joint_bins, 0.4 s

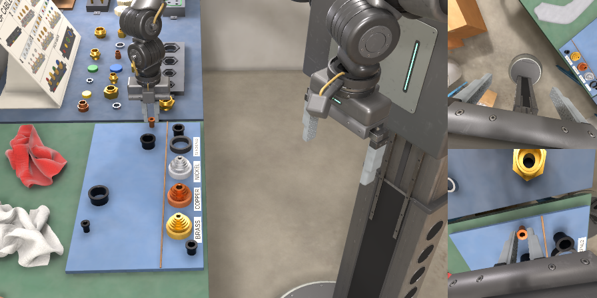R joints 71 85 -119 101 -43 -10 -134, 275 -589 48, 0 0 -100, -83 55 0, 19. L joints 133 24 -96 131 -70 36 -158, 362 136 465, 0 0 -100, 0 -100 0, 110. Torso joints 904. Camera 895 547 1020, -47 -60 -65, -80 60 2

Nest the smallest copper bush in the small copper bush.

140 136 140 145 103 124 137 21 128 128 128 128 128 128 128 255 128
